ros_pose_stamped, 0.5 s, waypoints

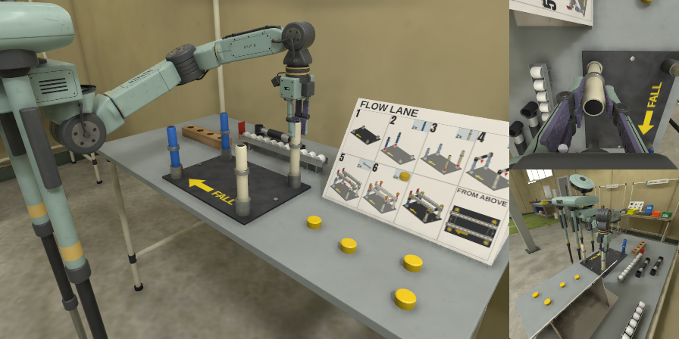R 681 -366 189, 0 0 -100, -100 2 0, 26. Base. Camera -47 -928 485, 64 64 -42, 70 -71 -2
pose: {position: {x: 0.6814, y: -0.3664, z: 0.1889}, orientation: {x: -0.701, y: 0.714, z: -0.001, w: 0.001}}
gripper: {position: 0.0262}
base: {forward: 0.0000, left: 0.0000, turn_left: 0.000}

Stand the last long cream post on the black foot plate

pose: {position: {x: 0.6805, y: -0.3659, z: 0.1753}, orientation: {x: -0.702, y: 0.712, z: 0.001, w: 0.001}}
gripper: {position: 0.0011}
base: {forward: 0.0005, left: 0.0005, turn_left: 0.000}
